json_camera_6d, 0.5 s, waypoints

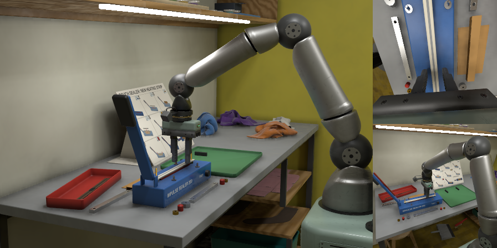R -16 107 1549, 0 99 17, -91 -7 41, 33. Camera 452, 1 -99 -17
{"arm": {"position": [-0.016, 0.107, 1.549], "rotation": [-0.416, 0.148, -0.897, -0.909, -0.072, 0.409], "gripper": 0.033}}

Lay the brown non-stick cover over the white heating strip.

{"arm": {"position": [-0.091, 0.111, 1.571], "rotation": [-0.416, 0.148, -0.897, -0.909, -0.072, 0.410], "gripper": 0.033}}
